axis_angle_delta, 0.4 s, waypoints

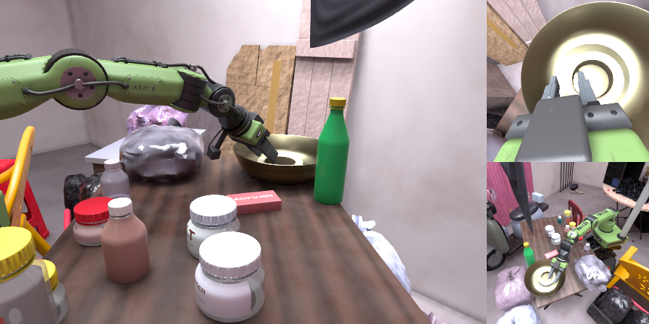R 649 374 745, 53 49 -69, 65 -76 -3, 38. Camera 567 -435 1014, 3 94 -34, 100 -3 1

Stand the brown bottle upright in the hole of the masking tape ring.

position: -6.9 -9.4 7.0; rotation: 0.10 -0.25 -0.96 3.3
